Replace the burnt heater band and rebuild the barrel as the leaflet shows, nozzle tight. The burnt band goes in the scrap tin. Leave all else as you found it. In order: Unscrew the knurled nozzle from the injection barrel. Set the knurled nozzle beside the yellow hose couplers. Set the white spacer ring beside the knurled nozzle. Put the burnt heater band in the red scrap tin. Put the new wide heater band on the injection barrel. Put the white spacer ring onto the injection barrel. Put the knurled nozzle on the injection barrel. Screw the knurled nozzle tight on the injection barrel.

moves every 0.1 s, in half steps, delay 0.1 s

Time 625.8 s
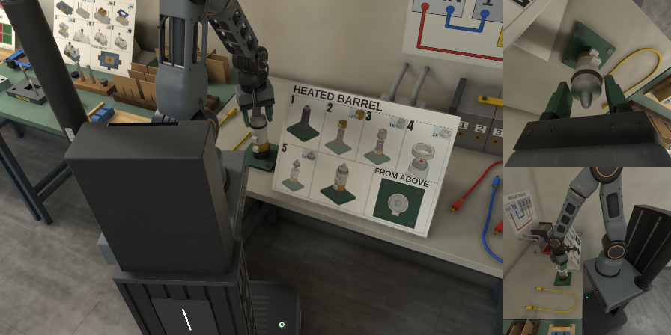C543 R479702509501600501406501465054e455582468

R500500500499380502500
R500500500497380500500
R500500500498380499500
R500500500500378500500
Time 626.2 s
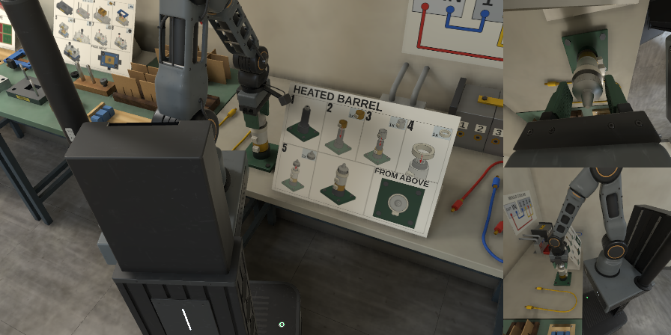C543 R479702509501600500467501406054e455582468

R501500498500380500500
R501500498500380500500
R500500500500380500500
R500500500498380499500
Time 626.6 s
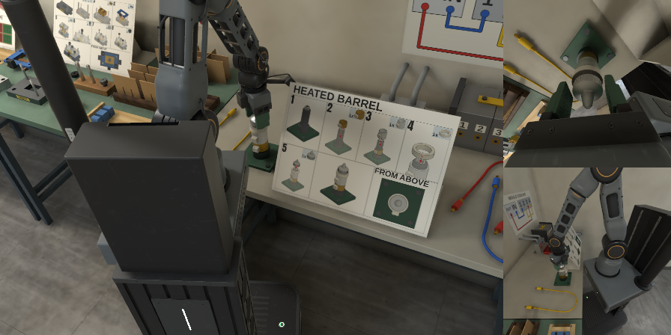C543 R479702509500600501552501415054e455582467

R500500500498380499500
R500500500500380500500
R500500500500380500500
R500500500498380499500
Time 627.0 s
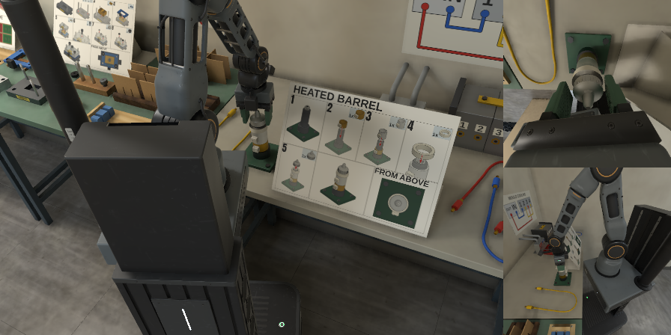C543 R479702509500600501600500496054e455582467

R500500500498380499500
R500500500500380500500
R500500500500388500476
R500500500500428500500
